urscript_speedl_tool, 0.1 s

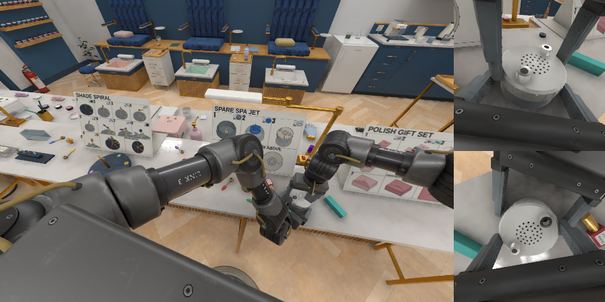R 307 618 307, 1 100 0, -97 1 25, 94. L 296 653 296, 67 37 64, 69 0 -72, 104. Base. Head 20 48. Camera 668, 0 74 67, 100 0 0

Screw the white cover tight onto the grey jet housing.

speedl(in_tool([0.000, 0.000, 0.000, 0.00, 0.00, 0.00]), a=5) # right
rq_move(13) # right
speedl(in_tool([0.000, 0.000, 0.000, 0.00, 0.00, 0.00]), a=5) # left
rq_move(14) # left
set_base([0.000, 0.000, 0.00])
set_head([0.00, 0.00])
